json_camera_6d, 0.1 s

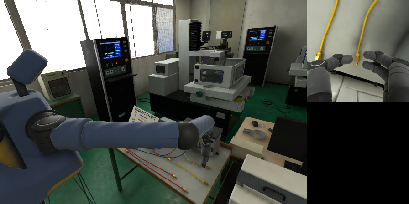R 385 458 1114, 6 91 40, 41 -39 83, 25, tips 0 -24 159, 15 23 160, -15 23 160. Base. Camera 1787, -7 -91 -40
{"arm": {"position": [0.385, 0.458, 1.114], "rotation": [-0.912, -0.113, 0.394, 0.405, -0.393, 0.826], "gripper": 0.025, "thumb": [0.000, -0.024, 0.159], "index": [0.015, 0.023, 0.160], "middle": [-0.015, 0.023, 0.160]}, "base": [0.000, 0.000, 0.000]}

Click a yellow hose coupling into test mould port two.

{"arm": {"position": [0.386, 0.463, 1.116], "rotation": [-0.913, -0.110, 0.393, 0.403, -0.396, 0.825], "gripper": 0.025, "thumb": [0.000, -0.024, 0.159], "index": [0.015, 0.024, 0.160], "middle": [-0.015, 0.023, 0.160]}, "base": [0.000, 0.000, 0.000]}
